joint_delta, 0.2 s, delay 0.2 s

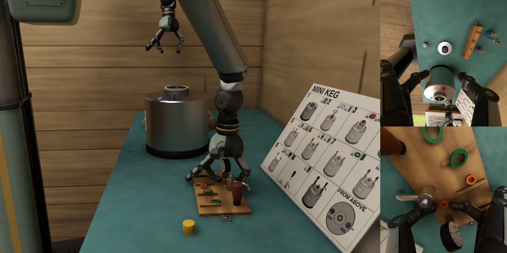R joints 72 44 -122 80 -44 -5 -16, 482 -341 9, 0 0 -100, -80 60 1, 21, tips 0 -21 129, 23 100 132, 0 18 130, -23 100 132. L joints 120 64 -124 107 -72 21 -57, 484 340 346, -3 -23 -97, 99 -15 0, 57, tips 0 38 145, 23 -101 131, 0 -37 146, -23 -100 132. Torso joints 826. Base. Camera 177 -1038 388, 27 92 -28, 96 -28 0

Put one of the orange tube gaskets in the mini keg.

R496497500495502501499491t500503499i500496503m500494498r500495504 L500500500500500500500501t500501500i500497497m500500500r500496496 B500500500
